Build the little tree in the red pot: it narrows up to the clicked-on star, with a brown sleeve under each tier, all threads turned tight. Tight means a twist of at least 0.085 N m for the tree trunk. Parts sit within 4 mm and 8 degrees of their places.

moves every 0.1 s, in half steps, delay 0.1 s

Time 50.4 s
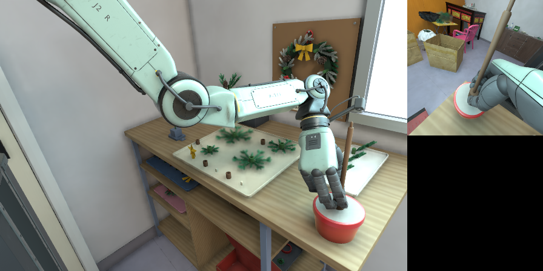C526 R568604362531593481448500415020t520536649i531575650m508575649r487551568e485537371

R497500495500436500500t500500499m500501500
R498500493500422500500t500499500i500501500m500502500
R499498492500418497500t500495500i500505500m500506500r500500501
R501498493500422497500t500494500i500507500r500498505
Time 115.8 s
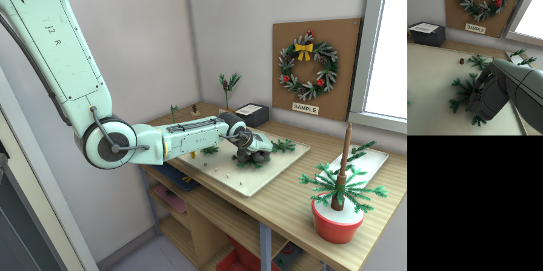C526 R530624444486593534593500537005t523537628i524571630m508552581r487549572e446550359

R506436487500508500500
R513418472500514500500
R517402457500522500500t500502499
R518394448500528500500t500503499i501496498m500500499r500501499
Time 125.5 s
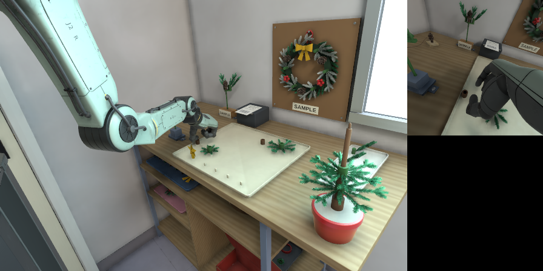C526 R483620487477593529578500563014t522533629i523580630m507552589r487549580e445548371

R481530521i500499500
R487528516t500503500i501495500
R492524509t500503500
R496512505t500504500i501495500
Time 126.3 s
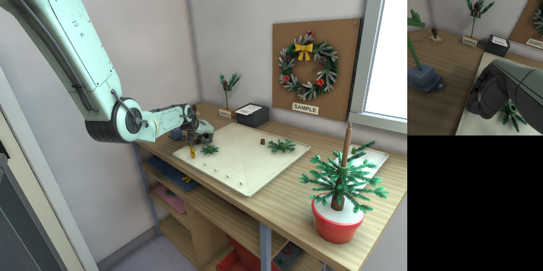C526 R479628492477593529578500563006t523537629i524573631m507552589r487549580e446547377

Rt500499499i500499499
Rt500501498i500498498m500500498r500500498
Rt500504497i500496497m501500496r500500496
Ri501496498
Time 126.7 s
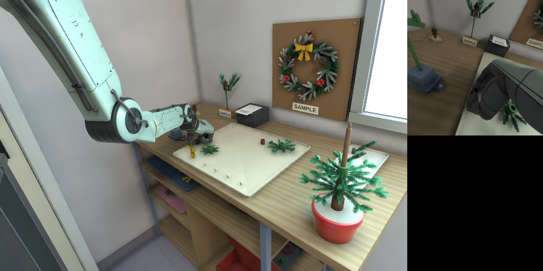C526 R479628492477593529578500563005t522537629i524571630m507552589r487549579e446547376

Rt501506498i501495498m500500496r500500496
R500496500m500500496r500500497
R500482500m500500496r500500497
R501466498t500505499i501494498m500500496r500501497
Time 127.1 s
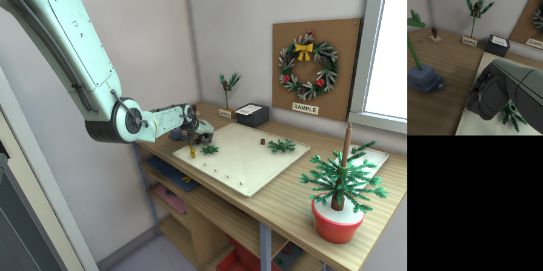C526 R479628492477593529578500563003t523539628i524570630m508552583r487549574e446547376

R504454495500510500500m500500496r500501497
R505450491500522500500
R507462485499534502500m500501497r500501497
R509474482500542500500
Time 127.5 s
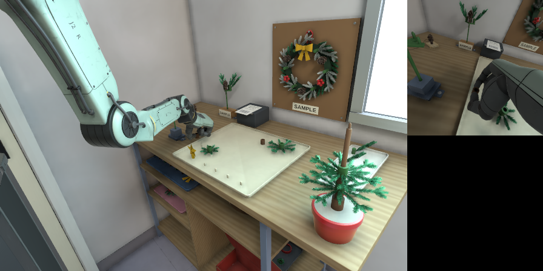C526 R480618490480593531584500554003t523539628i524570631m508552578r487550570e444548372

R518474468500548500500
R529466451500554500500m500501499r500501499
R542454431498554499500
R552442416498550499500
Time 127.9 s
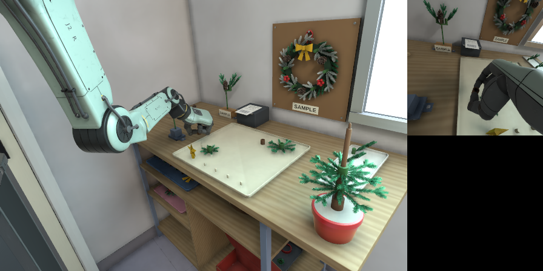C526 R484612484491593537597500524004t523539628i524570631m508554576r487551568e442549369

R557436407500546500500
R559434404497542500500
R559434407497540500500
R558434408498536499500
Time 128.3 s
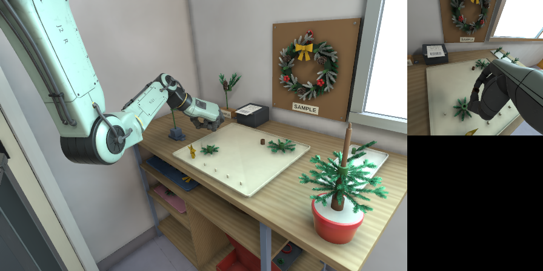C526 R497598464504593538599500489004t523539628i524570631m508554576r487551568e440550360

R559436407498534499500
R559436407497534500500
R559436404497532500500
R561438405498532499500
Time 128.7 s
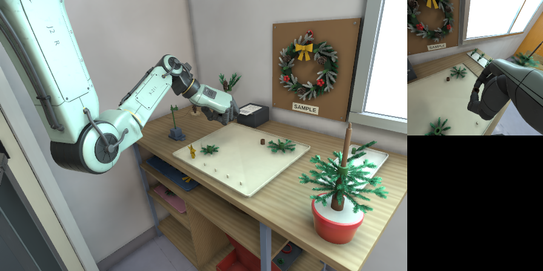C526 R510583444513593535593501463004t522539628i524570631m508554576r487551568e439550354

R561440405498532499500
R562442404497532500500
R563446402497532500500
R564448400497532500500
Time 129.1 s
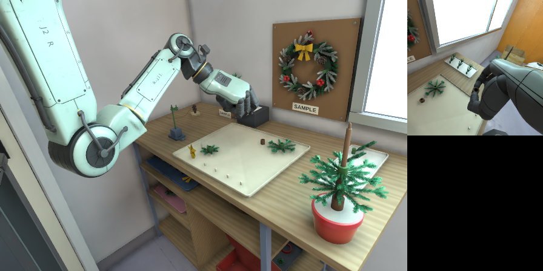C526 R525568420522593531580501440004t523539628i524570631m508554576r487551568e439550354

R566452399497532497500
R567456397497532497500
R568462396497532500500
R568468396497530500500
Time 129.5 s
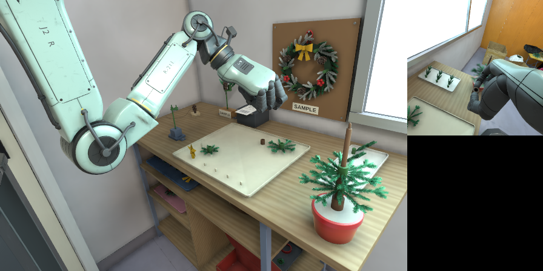C526 R537559400528593525566501425004t523539628i524570631m508554576r487551568e443550356

R569474394498528499500
R571476393498530499500
R568480396497528500500
R561488405496526499500
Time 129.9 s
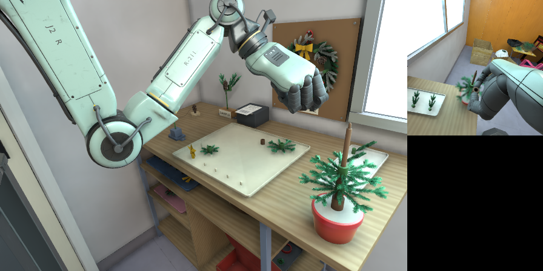C526 R552553377532593519548502412004t523539628i524570631m508554576r487551568e452549359

R549498426497520497500
R530508453498512499500
R516508477497506500500
R505504494
